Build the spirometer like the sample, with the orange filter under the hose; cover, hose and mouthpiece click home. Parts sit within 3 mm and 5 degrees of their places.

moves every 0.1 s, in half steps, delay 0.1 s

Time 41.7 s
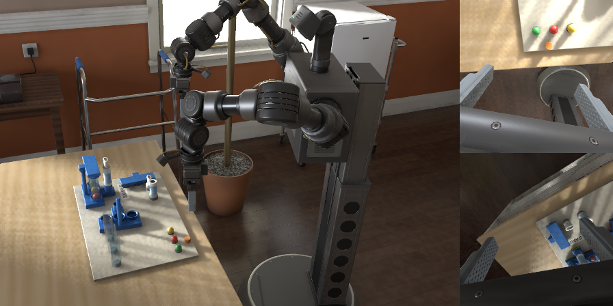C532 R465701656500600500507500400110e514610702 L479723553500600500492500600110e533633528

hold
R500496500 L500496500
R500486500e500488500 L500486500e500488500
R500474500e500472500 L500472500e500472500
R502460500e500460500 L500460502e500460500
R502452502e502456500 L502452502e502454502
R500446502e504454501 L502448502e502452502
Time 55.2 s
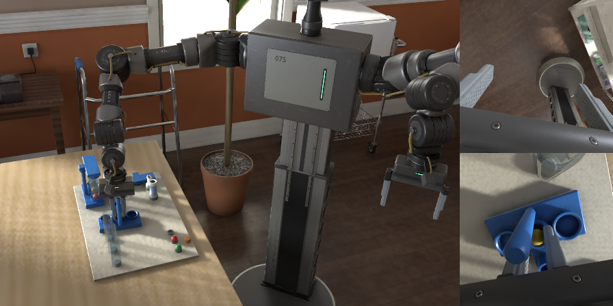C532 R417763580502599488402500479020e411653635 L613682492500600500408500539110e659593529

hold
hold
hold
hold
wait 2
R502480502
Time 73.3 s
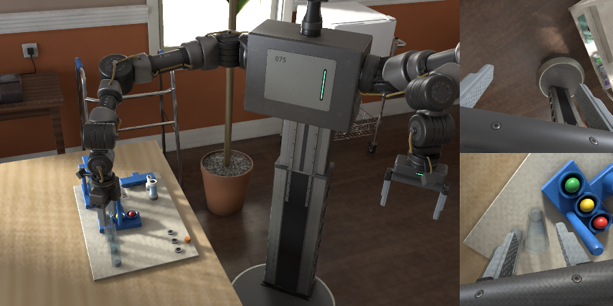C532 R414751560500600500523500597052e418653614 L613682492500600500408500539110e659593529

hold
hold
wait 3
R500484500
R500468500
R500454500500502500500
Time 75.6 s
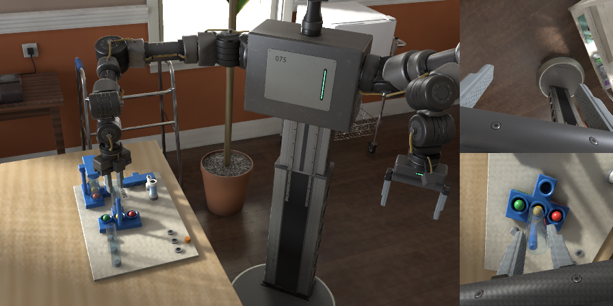C532 R417738581500600500568500573029e410647637 L613682492500600500408500539110e659593529

R500500500
hold
hold
hold
R500508500
R500518500
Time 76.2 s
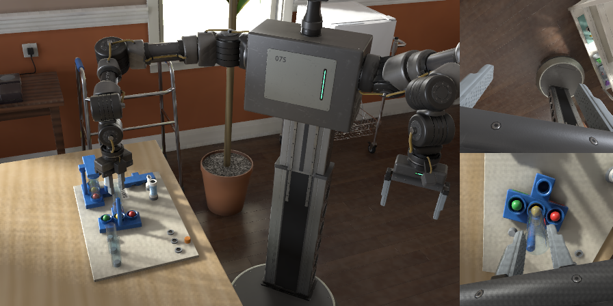C532 R417739581500600500568500573029e410647636 L613682492500600500408500539110e659593529

R500524500
R500522500
R500520500
R502518500
R500514500
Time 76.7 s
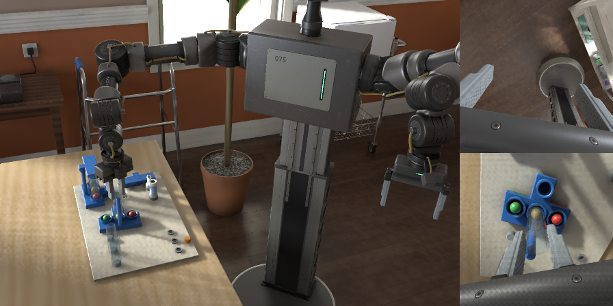C532 R417744581500600501568499573029e411650635 L613682492500600500408500539110e659593529

R500512500
R500508500
hold
hold
R500500502500500500509
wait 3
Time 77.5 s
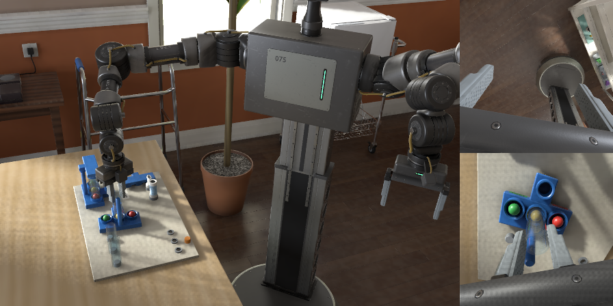C532 R417747581500600500568500573029e411651635 L613682492500600500408500539110e659593529

hold
hold
R500500500
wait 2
R500478500
R500458500
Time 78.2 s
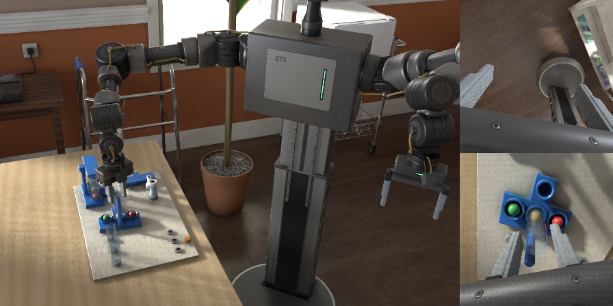C532 R417747581500600501568499573038e411651635 L613682492500600500408500539110e659593529

R499450496
R500458490500498500514
R504466473500492498500e503480477
R505476453500486498500e509472456
R505486430500478500500e518478432
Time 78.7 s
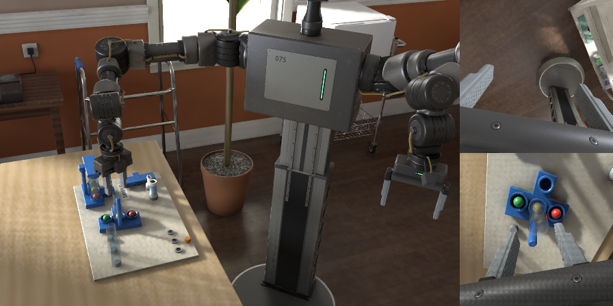C532 R417737579501600500567499575052e411646634 L613682492500600500408500539110e659593529

R506494418500470502500e524484417
R507502416500466502500
R506504418498466500500
R506508418498468500500
R504514422500470500500
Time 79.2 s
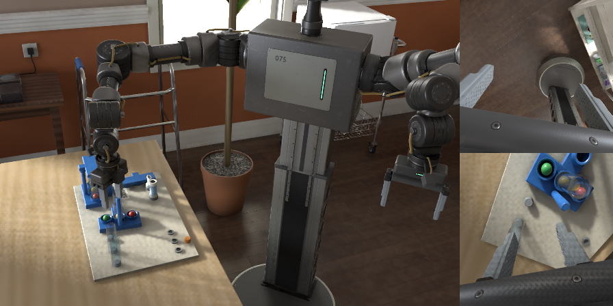C532 R418735559500600500546500589052e416643615 L613683492500600500408500539110e659593529

R505518441500480500500
R504522461498490500500
R501516482498496502500
hold
hold
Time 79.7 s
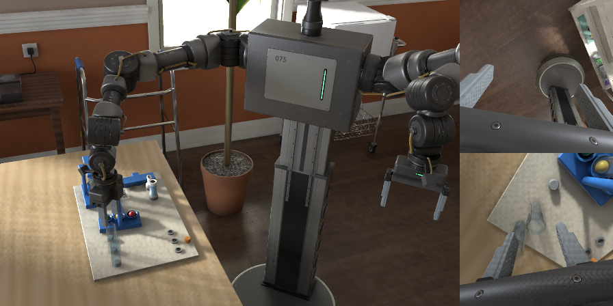C532 R419740546500600500531500595052e424646601 L613683492500600500408500539110e659593529

hold
hold
R500518500
R500536500
R500548502
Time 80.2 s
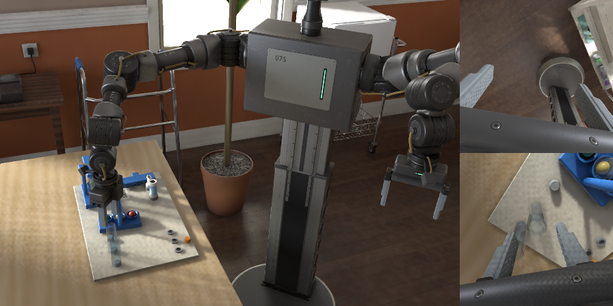C532 R419741546500600500531500595052e424646601 L613682492500600500408500539110e659593529

R500544502
R500536502
R500524500
hold
hold
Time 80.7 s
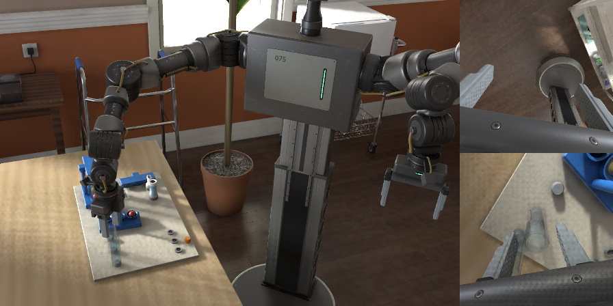C532 R419751546500600500531500595052e426653600 L613682492500600500408500539110e659593529

hold
R500500500500500498475
hold
R500500500500500500500
hold
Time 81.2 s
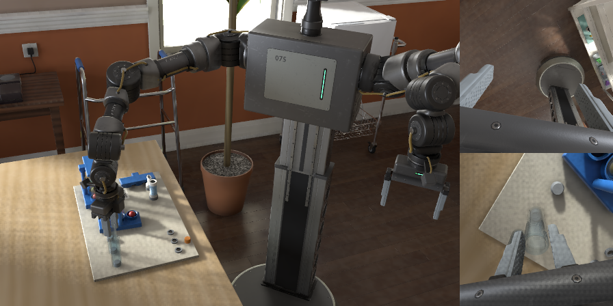C532 R419751546501600500531500595029e426653600 L613682492500600500408500539110e659593529

hold
hold
R500484500
R500468500
R500458502
R503456508
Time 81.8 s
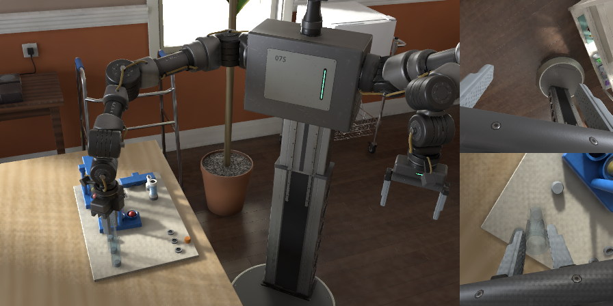C532 R419748546500600500531500595029e425651600 L613682492500600500408500539110e659593529

R509458519e483464521
R516466538e476468538
R528474560
R535480582
R537486595
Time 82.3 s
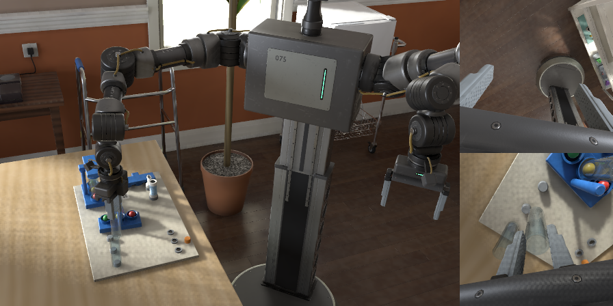C532 R423739553500600500531500595029e420644609 L613682492500600500408500539110e659592529

R535488598
R526490591
R515492581
R498496567
R484502551
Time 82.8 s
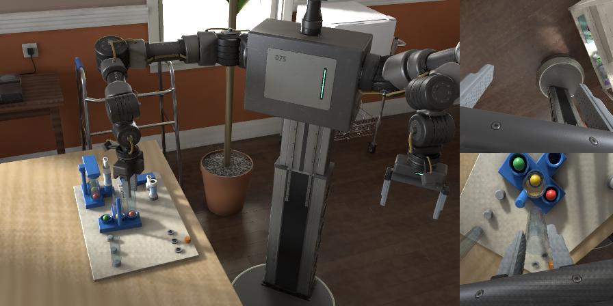C532 R430736576500600499531501595029e412643629 L613682492500600500408500539110e659592529

R481514535
R487522520
R495518509
hold
hold
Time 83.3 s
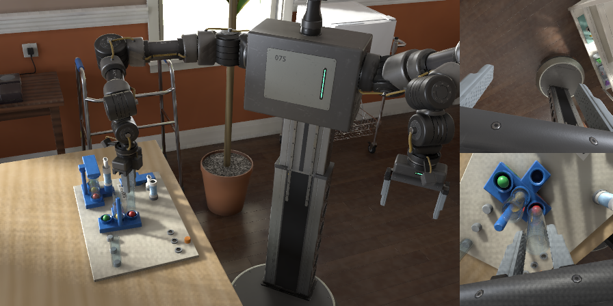C532 R427739584500600500531500595029e410645637 L613682492500600500408500539110e659592529

R500498500
hold
R500504500
R500514500502500500500
R500520498
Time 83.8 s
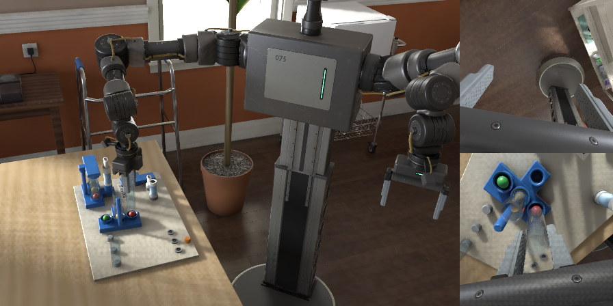C532 R427739584500600500531500595029e410645637 L613682492500600500408500539110e659592529

R502522498
R502520500e501502494
R500518502
R500516500
R500514500
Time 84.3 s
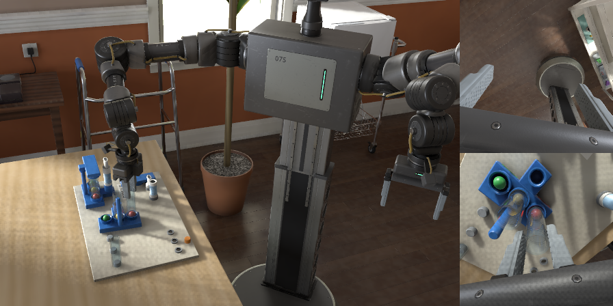C532 R427744584500600501531499595029e411647635 L613683492500600500408500539110e659593529

R500512500
hold
hold
hold
R500500500500500500509
hold
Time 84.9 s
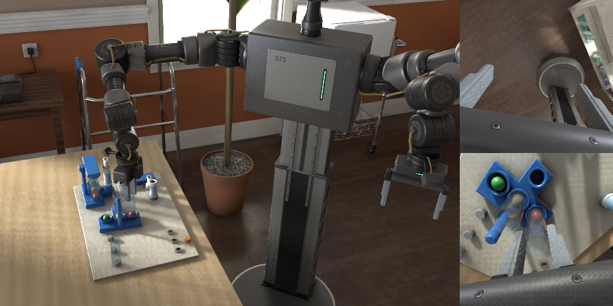C532 R427747584500600501531499595029e411648634 L613682492500600500408500539110e659593529

hold
hold
hold
hold
R500478502
R500458500
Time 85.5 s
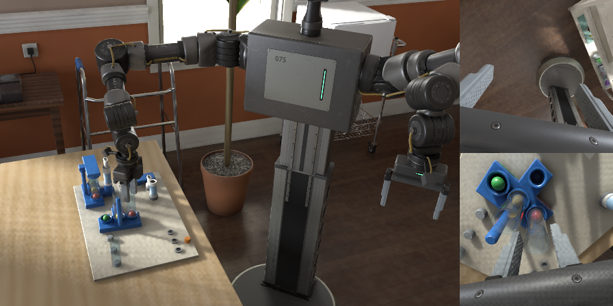C532 R427746584500600501531499595038e411648634 L613682492500600500408500539110e659593529

R499452496
R500458490500500500514
R499468470
R498478448
R498488421
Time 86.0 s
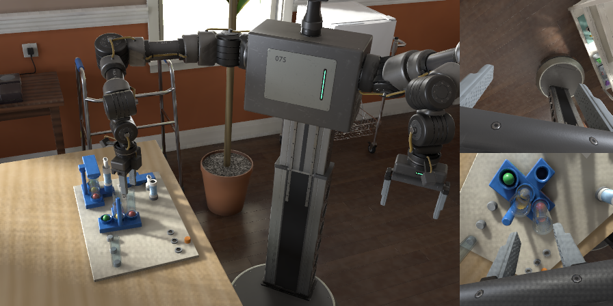C532 R427736580500600500531500595051e411643634 L613682493500600500408500539110e659593529

R497492403
R498496395e534496406
R498500395e540494403
R496504395
R496506395
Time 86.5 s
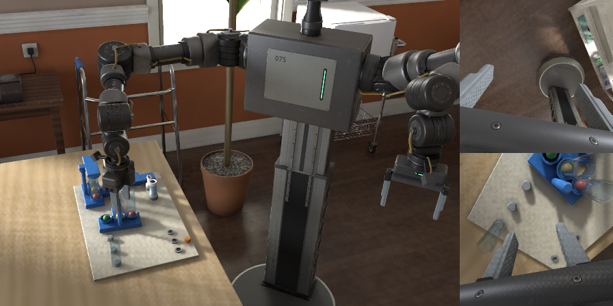C532 R426735555501600501531499595052e418642613 L613682492500600500408500539110e659593529

R497510401
R496514410
R498518432
R500520458
R497512480
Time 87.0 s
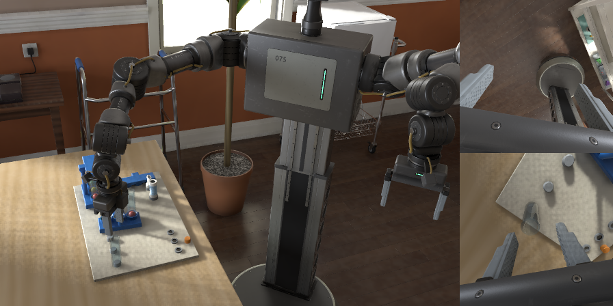C532 R425738533501600501531499595052e432646590 L613683492500600500408500539110e659593529

R497504494498500500500
hold
hold
hold
R502518500
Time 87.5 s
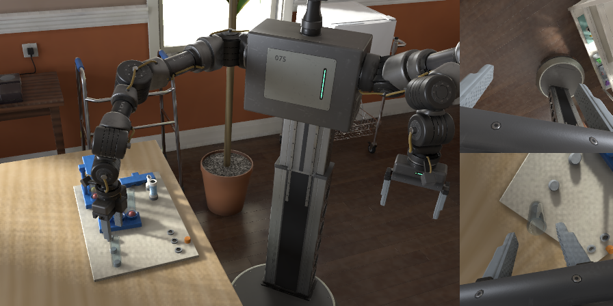C532 R424739532500600500531500595052e435647587 L613682492500600500408500539110e659593529

R500538502
R500548502
R498546500
R500536500
R500524502
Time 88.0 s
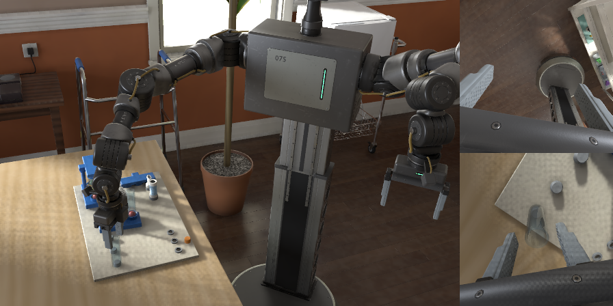C532 R424749532501600500531499595052e437653586 L613682492500600500408500539110e659593529

R500510500
hold
hold
R500500500500500500475
hold
hold
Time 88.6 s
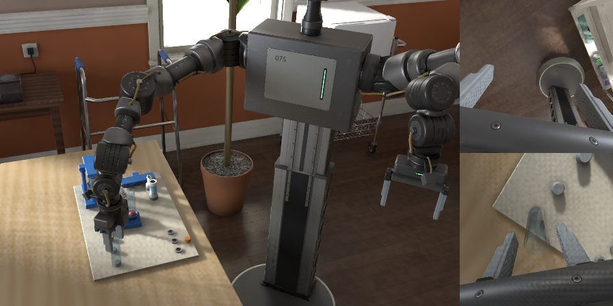C532 R424751532500600500531500595052e438655586 L613682492500600500408500539110e659593529

hold
R500500502
hold
hold
hold
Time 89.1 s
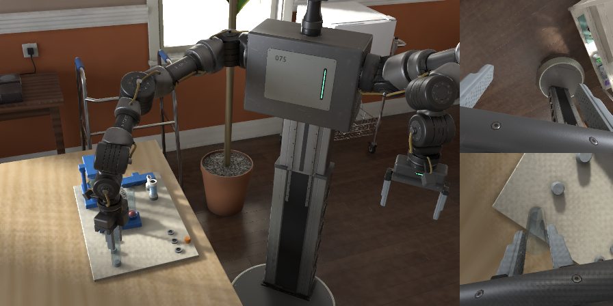C532 R425751532500600500531500595029e438655586 L613682492500600500408500539110e659593529

R500482500
R500466500
R499454504
R496454515
R485458537
R473468563
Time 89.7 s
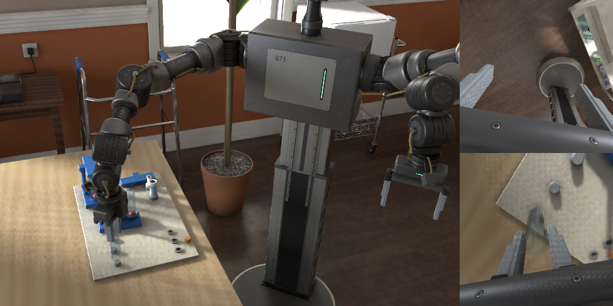C532 R424743533500600500531500595029e434650588 L613683492500600500408500539110e659593529

R463476589e433470587
R457480604
R457486612
R459490612
R460496605
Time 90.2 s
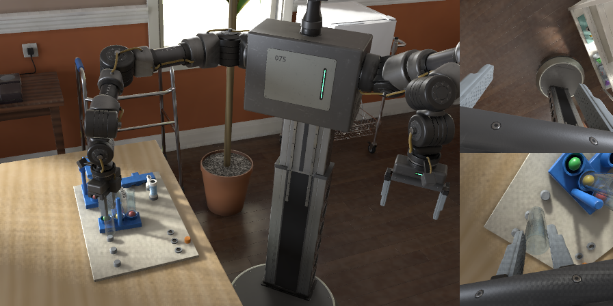C532 R416737555500600500531500595029e419644611 L613682492500600500408500539110e659593529

R462500597
R471510575
R479514550
R490512524
hold
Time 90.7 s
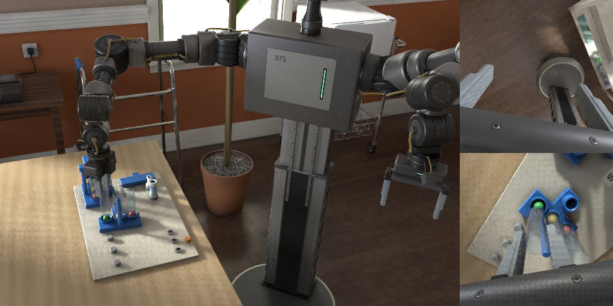C532 R408738577500600500531500595029e411644632 L613682493500600500408500539110e659593529

hold
R502500500
hold
hold
R500508500
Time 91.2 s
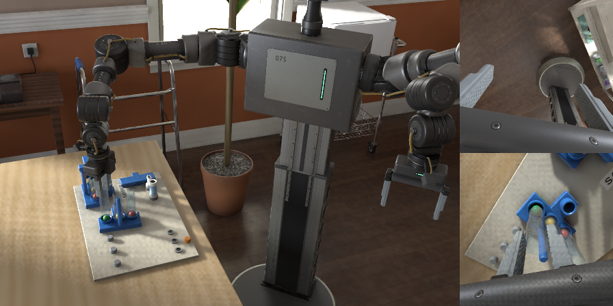C532 R407739578500600500531500595029e411644633 L613683492500600500408500539110e659593529

R500518500
R500524500
R500522500
R500518500
R500516502
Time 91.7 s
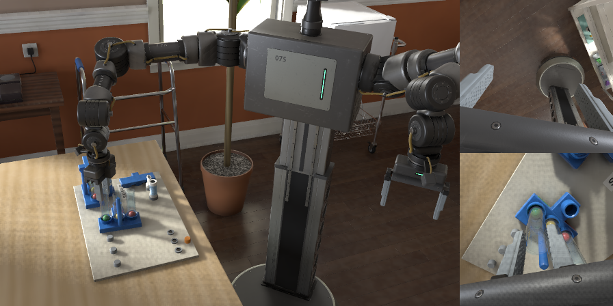C532 R407743578501600500531499595029e411646632 L613682492500600500408500539110e659593529

R500516502
R500514500
R500508500
hold
hold
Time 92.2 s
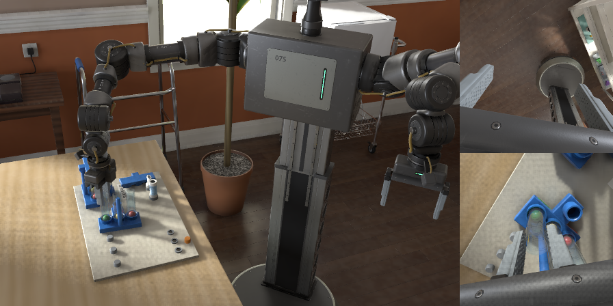C532 R407747578500600500531500595029e412648631 L613682492500600500408500539110e659593529

R500500500500500500509
hold
hold
hold
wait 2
R500478502
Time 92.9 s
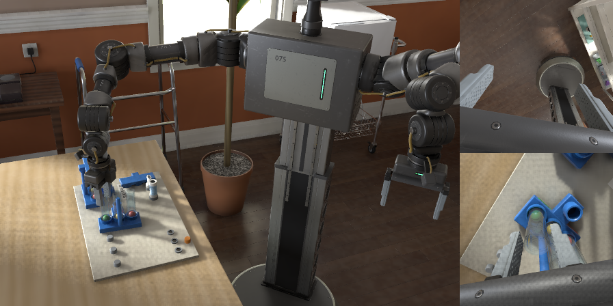C532 R407747578500600500531500595038e412648631 L613682492500600500408500539110e659593529

R502456502e495474509
R506444497e493466509
R512448496500502500504e499472504 Le498498500
R524460488
R541478477500502500500
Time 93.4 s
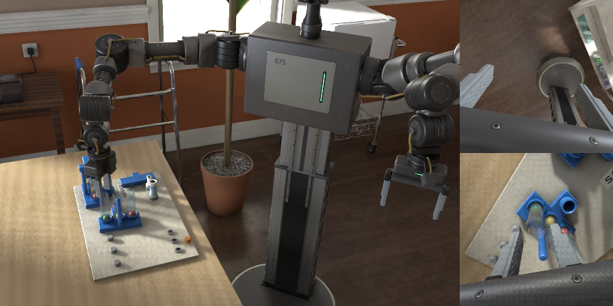C532 R408737578500600500531500595038e411643633 L613682492500600500408500539110e659593530

R564506468500504500500
R581518461500506500500
R591530458500506500500
R595536459500508500500
R596540465500508500500e526522435
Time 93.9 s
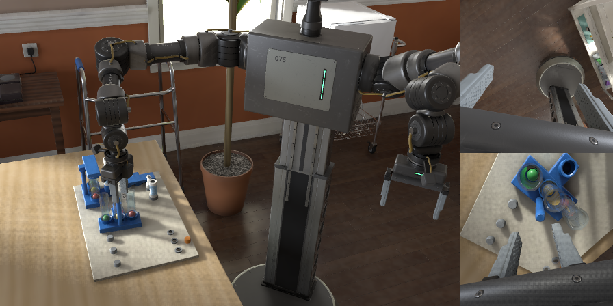C532 R425738569500600500535500594042e413644623 L613682492500600500408500539110e659593529

R598540469500508500500
R600540477500508500500
R600540482500508500500
R601540488500508498500
R600540493500508498500
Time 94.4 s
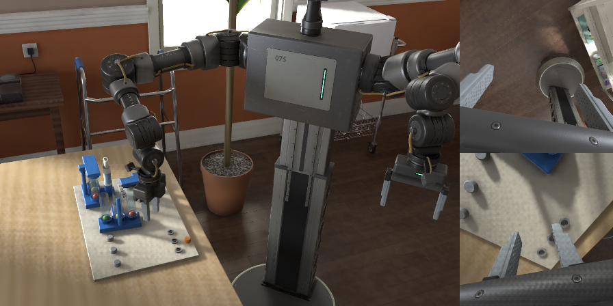C532 R450748562500600500542500591042e421652607 L613683492500600500408500539110e659592529

R597542497500506500500e542536447
R589544498500506500500e545536449
R568542498
R542536498
R520522499
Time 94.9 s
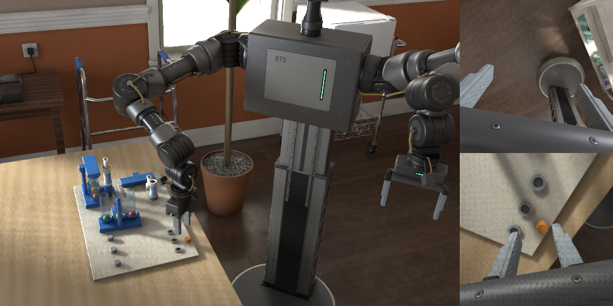C532 R473759560500600500547500588042e431662594 L613683492500600500408500539110e659593529

hold
hold
hold
hold
R500518500
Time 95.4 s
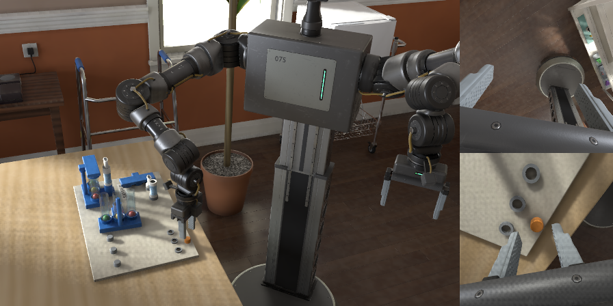C532 R475762560500600500547500588042e433664593 L613682492500600500408500539110e659593529

R500536502
R499538504
R498528502
R500514500
hold
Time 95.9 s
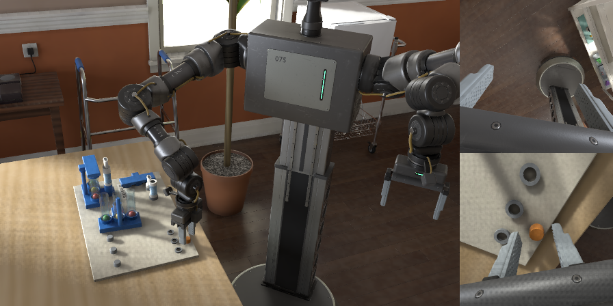C532 R475769560500600500547500588042e434668593 L613682492500600500408500539110e659593529

R500500500
R500500500498502500476
hold
R498500500500500500500
hold
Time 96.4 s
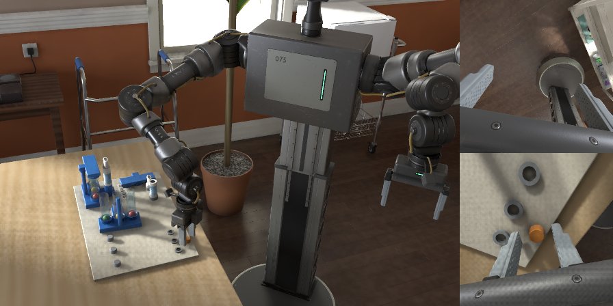C532 R475769560500600500548500588035e434669593 L613682492500600500408500539110e659593529

hold
hold
hold
hold
R497482505500502500500
R492466511500504500500
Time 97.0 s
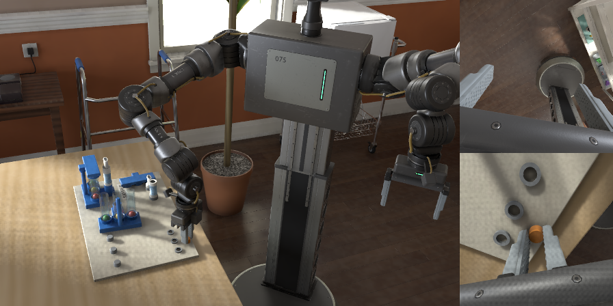C532 R475769560500600500547500588019e435669593 L613682492500600500408500539110e659593529

R474460530500512500500
R459464549500522500500
R443472563500532500500e444472567
R440478568500536500500
R439484566500538500500
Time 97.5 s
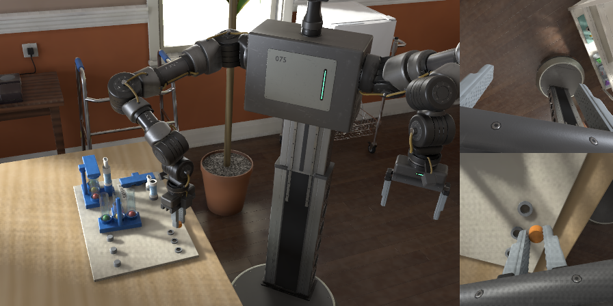C532 R466761571500600500562500578019e426663603 L613682492500600500408500539110e659593529

R445486561500540500500
R446488559500540500500
R448490555500540500500
R447490551502540500500
R445490549502540500500
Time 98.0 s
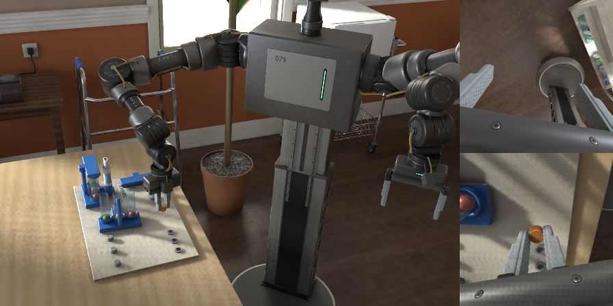C532 R452757586500600499586501552019e415660623 L613683492500600500408500539110e659592529

R443488547500540500500
R440488546500540500500
R436488542500540500500
R433488535500538500500e489478562
R428490519500536500500e493478546
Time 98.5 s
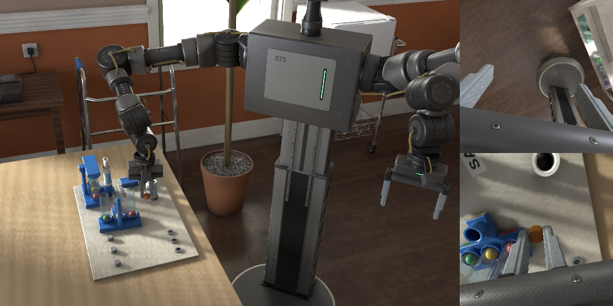C532 R437754598500600500598500518019e410656642 L613682492500600500408500539110e659592529

R425490501500534500500
R422494482500534500500
R424498465500530500500
R440510465500522502500
R460518476500512502500
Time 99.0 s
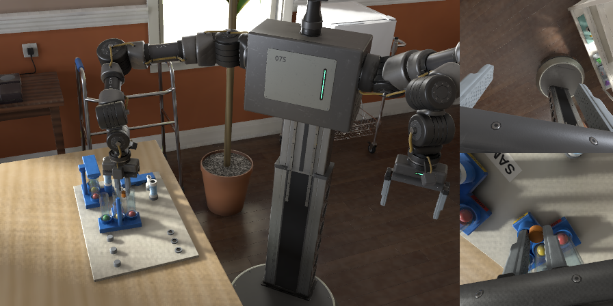C532 R417753595500600500599500489019e410652648 L613682492500600500408500539110e659592529

R480514489
hold
R500500502500500500500
R502500502
hold
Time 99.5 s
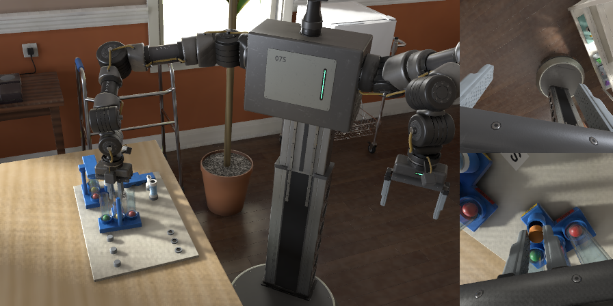C532 R414755593500600500599500486019e410654645 L613682492500600500408500539110e659592529

hold
R500508500
R500516500
R500518500
R500514500
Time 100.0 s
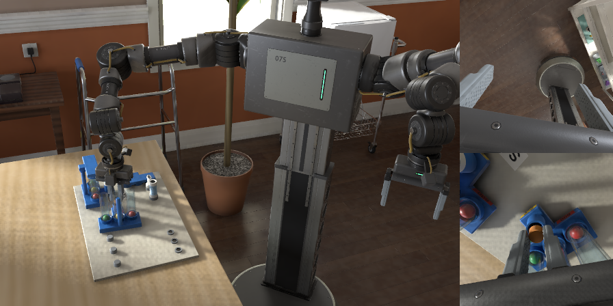C532 R414757593500600500599500486019e410655644 L613682492500600500408500539110e659592529

R500514500
R500514500
hold
hold
hold
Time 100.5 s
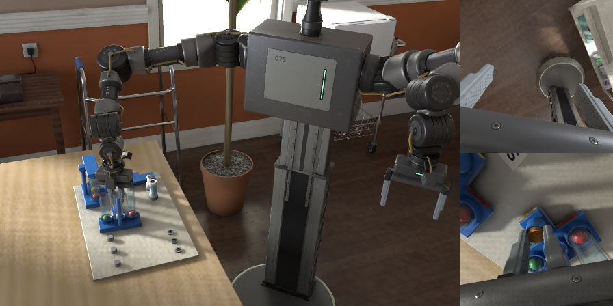C532 R414760593500600500599500486019e410656643 L613682492500600500408500539110e659592529

R502500500500500500509
hold
hold
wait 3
R503480504500502500500
R507464507500506500540
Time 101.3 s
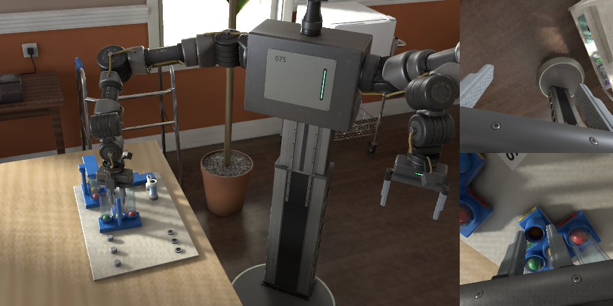C532 R414760593500600500599500486028e410656643 L613682492500600500408500539110e659592529

R519466519500514500540
R532480536500522500540
R535492557500534500540
R528502577500546500536
R518506592500558500500
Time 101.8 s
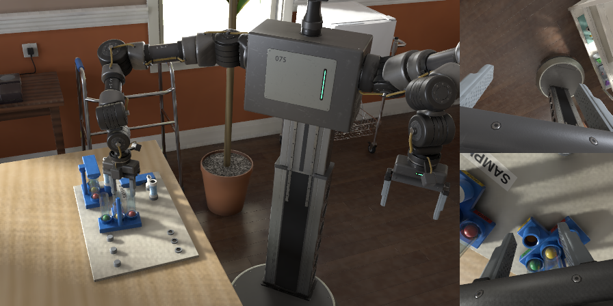C532 R419754600500600500596500471064e410654651 L613683492500600500408500539110e659592529

R511506599500564498500
R504506605500568498500
R500508605500566500500
R496512606500562500500
R497516602500554500500
